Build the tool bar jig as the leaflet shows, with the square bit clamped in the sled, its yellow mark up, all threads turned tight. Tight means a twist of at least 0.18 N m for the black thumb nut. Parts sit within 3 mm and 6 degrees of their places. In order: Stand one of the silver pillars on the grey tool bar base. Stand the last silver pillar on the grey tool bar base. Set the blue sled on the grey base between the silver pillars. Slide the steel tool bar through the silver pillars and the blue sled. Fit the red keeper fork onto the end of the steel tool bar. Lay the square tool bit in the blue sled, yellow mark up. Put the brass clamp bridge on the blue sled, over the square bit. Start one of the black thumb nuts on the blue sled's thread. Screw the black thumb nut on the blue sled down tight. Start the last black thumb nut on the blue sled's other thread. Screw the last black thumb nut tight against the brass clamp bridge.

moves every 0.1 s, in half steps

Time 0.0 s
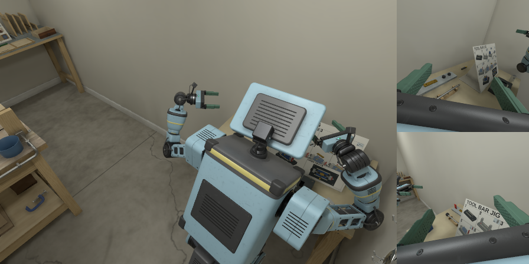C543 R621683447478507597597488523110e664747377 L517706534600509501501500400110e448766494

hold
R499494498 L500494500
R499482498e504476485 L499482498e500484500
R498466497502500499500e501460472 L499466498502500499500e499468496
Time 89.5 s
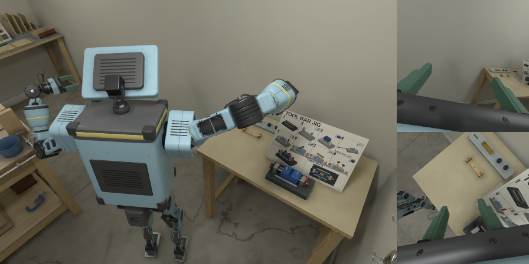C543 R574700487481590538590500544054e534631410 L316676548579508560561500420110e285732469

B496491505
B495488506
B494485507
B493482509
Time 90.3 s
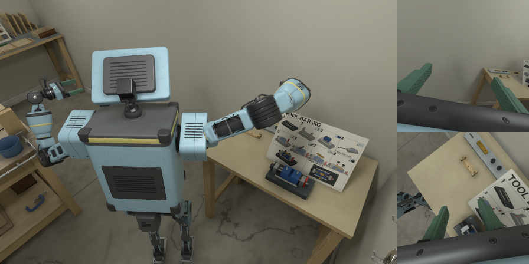C543 R586700488479590537587500549054e550631409 L326676535576508565565500424110e298732455

B488470515
B487468516
B486466518
B486465518
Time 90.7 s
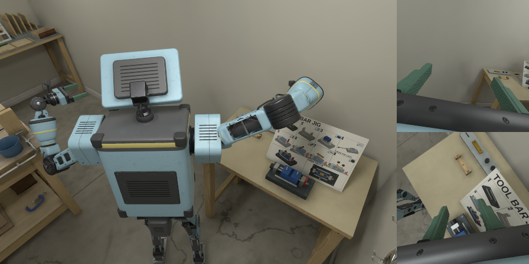C543 R597700489477590536585500553054e565631409 L335676523572508568569500427110e311732442

B486464518
B485462519
B485461520
B484461520
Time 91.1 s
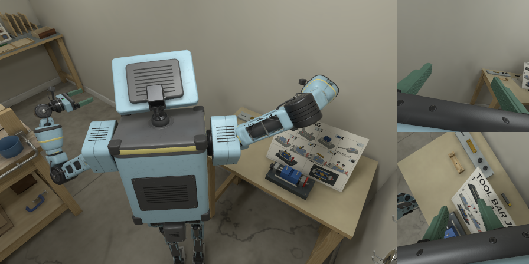C543 R610700492475590535581500558054e583631410 L346676510568508573573500431110e327732428

B484461520
B485462520
B485462519
B485462519
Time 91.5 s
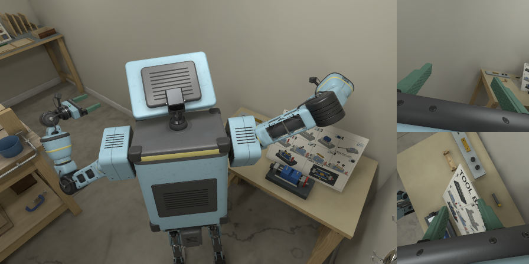C543 R623700495473590533578500563054e601631412 L358676498564508577577500436110e345732414

B485463519
B485464518
B486465518
B487467517
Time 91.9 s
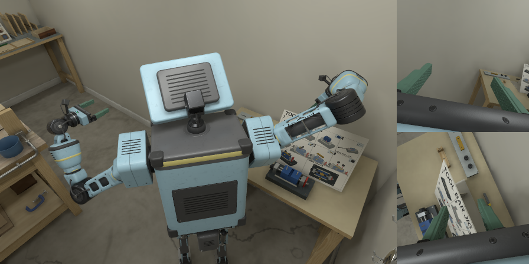C543 R636700499471590532574500567054e618631414 L371675486559508580580500441110e362732402

B488469516
B488470515
B489472514
B490475513
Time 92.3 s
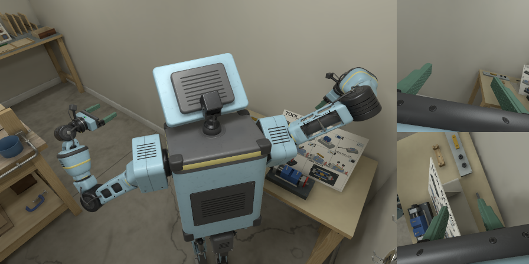C543 R646700503470590530570500571054e632631418 L382675478555509583583500444110e377732393

B491478511
B492481510
B493483508
B494486507
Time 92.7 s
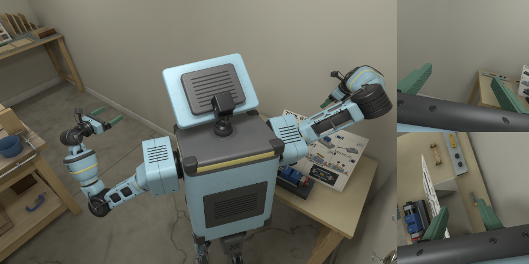C543 R652700506469590529568500573054e641631420 L389676472553509585585500447110e387732387

B495489506
B497492504
B498496502
hold
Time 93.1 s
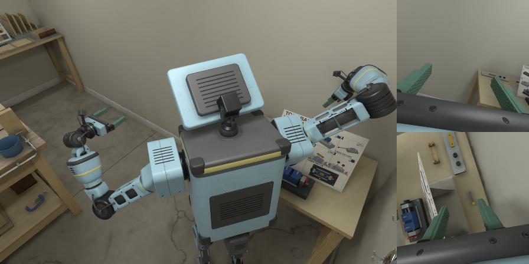C543 R655700507468590529567500574054e645631421 L393675470552509585586500448110e391732385

hold
hold
hold
hold
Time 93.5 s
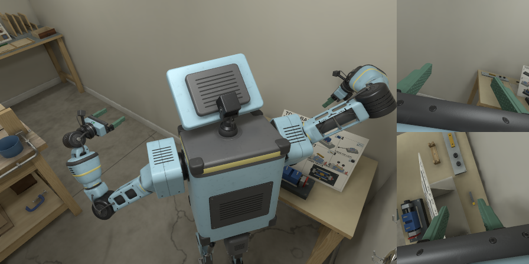C543 R654700507469590529567500574054e645631421 L392676470552509585585500448110e391732385

hold
hold
R499506513500500500496
R500516526498498499492
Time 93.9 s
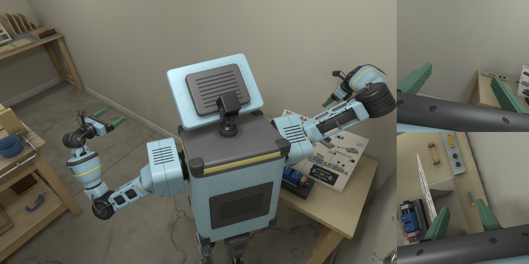C543 R654701508469590529567500574046e645631422 L392675470552508585586500448110e391732385

R502534538497498501500
R502550542497498501497
R504572532496496500500
R507588514496494500496
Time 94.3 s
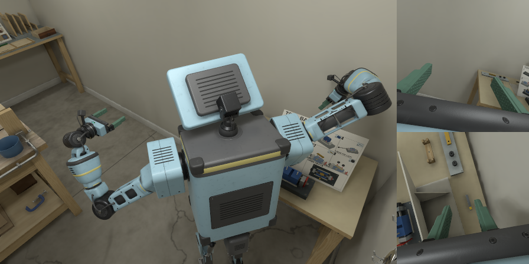C543 R655714516467591525565503576039e649637431 L392676470552509585586500448110e391732385

R509598499496494500500
R510600491496496500496
R509598489495496502500e519542527
R510598487496494500496
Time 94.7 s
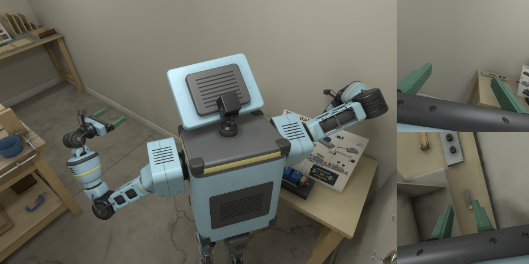C543 R657736514465591520562506578031e655647437 L392675470552508585585500448110e391732385

R510598487494494500500
R509598489494494500500
R509588495496496500500
R506576500496498500500
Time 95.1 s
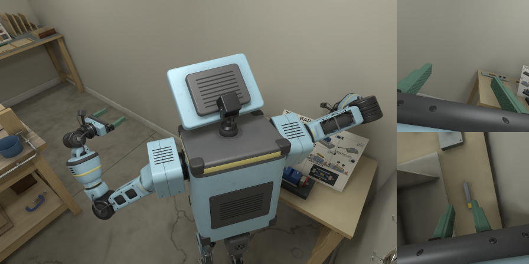C543 R659756512464592515559510580031e658659443 L392676470552509585585500448110e391732385

R505554504498498499500
R502536505
R501520503
R500512500
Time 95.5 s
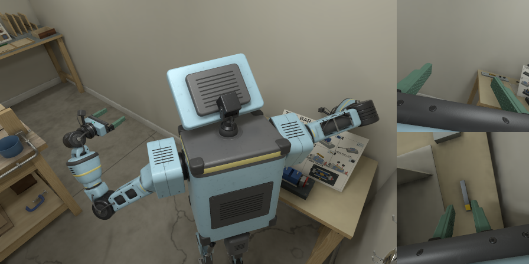C543 R659764512464592515558510581031e660666446 L392676470552509585585500448110e391732385

R500506500
hold
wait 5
R499498502
hold
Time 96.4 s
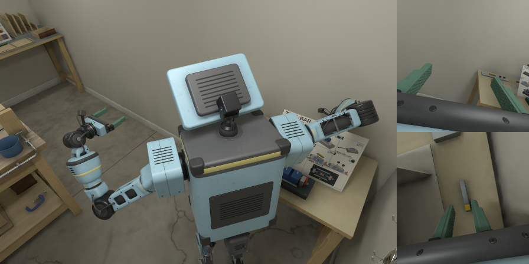C543 R659764512464592515558510581031e660666446 L392676470552509585585500448110e391732385

R500500500
hold
hold
Re496492511
Re491482518
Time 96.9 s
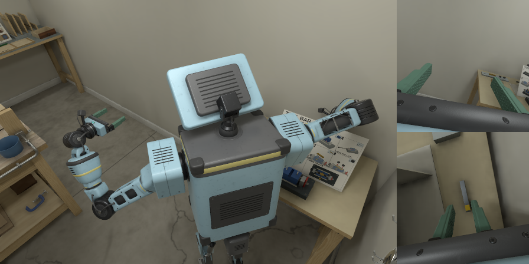C543 R659764512464592514558510581031e659666447 L392676470552509585586500448110e391732385

R500500500e488480523
R499498502500498500500e488482523
Re488484525
Re486482524
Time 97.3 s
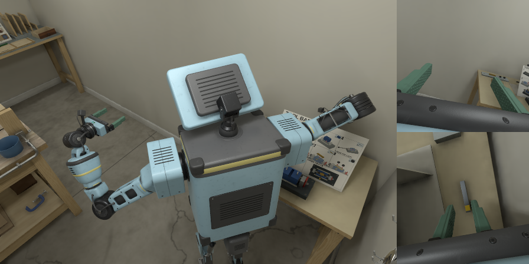C543 R659764512464592514558510581031e657661452 L392675470552508585586500448110e391732385

R500500500e486484524
R499500502e483482526
Re482482527
Re482486527
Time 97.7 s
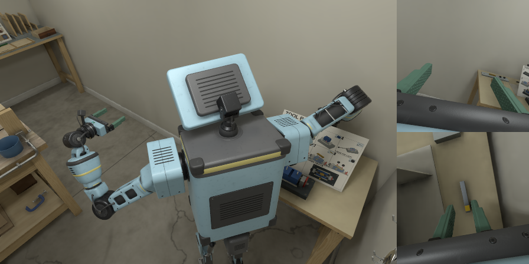C543 R659764512464592514558511581031e653658458 L392675470552508585586500448110e391732385

Re482488527
R500500500e482490529
R499498502e484488517
Re495498507
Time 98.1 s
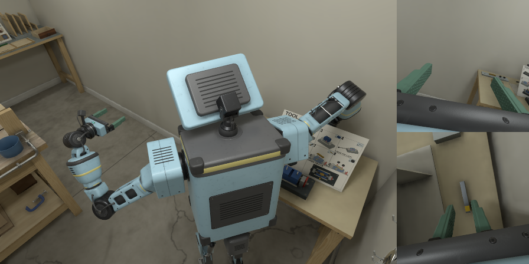C543 R659764512464592514558511581031e649655463 L392676470552509585585500448110e391732385

hold
hold
hold
R501500498498500495500
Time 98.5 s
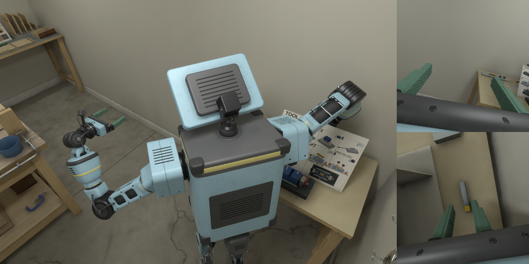C543 R659764512464592514558511581031e649655463 L392675470552509585585500448110e391732385

R501502498494498489500
R501502496489498485500
R502506494484498481500
R504518495485498479500
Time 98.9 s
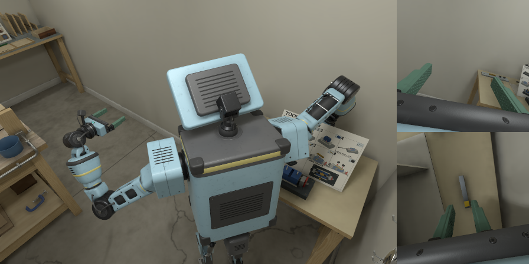C543 R660765511476597505558510581031e644652469 L392676470552509585586500448110e391732385

R501532496490498483500
R501544496493500491500
R501550498495500496500
R503550499
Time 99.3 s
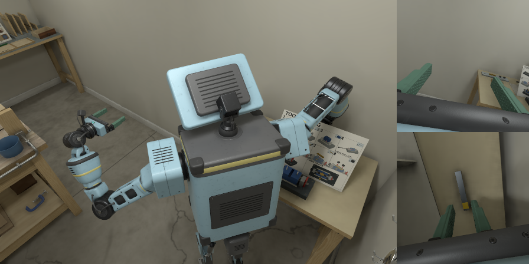C543 R660775511483598499558511581031e642657475 L392676470552509585586500448110e391732385

R502542501
R500530500
R500518500
R500508500
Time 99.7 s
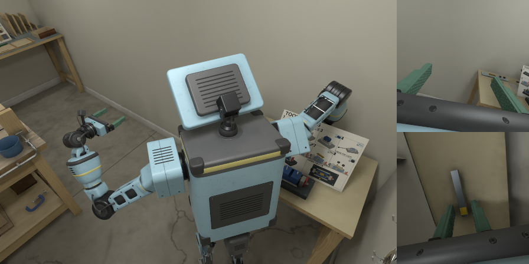C543 R661781511483598499558511581031e644663476 L392675470552509585586500448110e391732385

hold
hold
R500500500500500500469
hold
